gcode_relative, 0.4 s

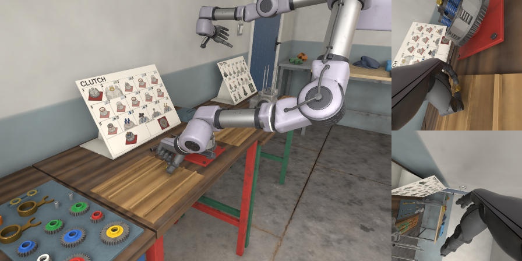R 643 -365 338, -59 -67 -45, 68 -71 16, 96, tips 15 -12 123, 26 105 124, 5 106 125, -16 106 122, -40 102 103. L 445 443 11, 39 23 -89, -70 71 -12, 9, tips 15 -30 108, 22 -63 109, 5 -44 74, -11 -40 66, -27 -38 59. Base. Camera -51 1052 492, 49 -77 -40, -84 -54 2

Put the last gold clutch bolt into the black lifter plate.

T2 G91 G1 X1.0 Y-1.6 Z0.0
